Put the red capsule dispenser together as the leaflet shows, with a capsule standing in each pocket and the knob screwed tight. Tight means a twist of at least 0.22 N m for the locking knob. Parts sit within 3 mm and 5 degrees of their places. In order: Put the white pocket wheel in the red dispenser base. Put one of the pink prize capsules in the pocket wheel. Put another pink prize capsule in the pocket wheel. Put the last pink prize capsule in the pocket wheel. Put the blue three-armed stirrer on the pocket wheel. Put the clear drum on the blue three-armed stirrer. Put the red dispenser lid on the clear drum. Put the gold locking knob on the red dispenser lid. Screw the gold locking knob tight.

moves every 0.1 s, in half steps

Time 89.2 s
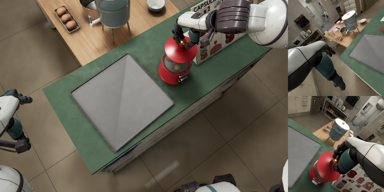C569 R547673374499600499444501583021t521537653i534578655m508578654e675642354 L418659287500600500522500402119t521514652i530370654m506370654e442690193

R496504499502602497500e413448493
R497502498502604497500t503513497e404448490
R497504498502604497500e401416473
R496504499501604496500e396380451
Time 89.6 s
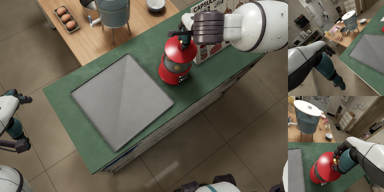C569 R547674374499600499517501599021t521537653i534578654m508578654e657629351 L418659287500600499522500402119t521514652i530370654m506370654e443689193

R496502499501604496500e391390443
R497502501501604496500e392422446
R497504501501604496500e395444448
R498502499499584497500e415462458
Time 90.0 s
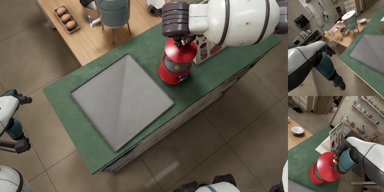C569 R546674374499600500581501558021t522537653i534578654m509579654e635610339 L418659287500600500522500402119t521514652i530370654m506370654e442689193

R498502499501556498500e445480474
R500502500501530498500
R500502500498512499500
hold
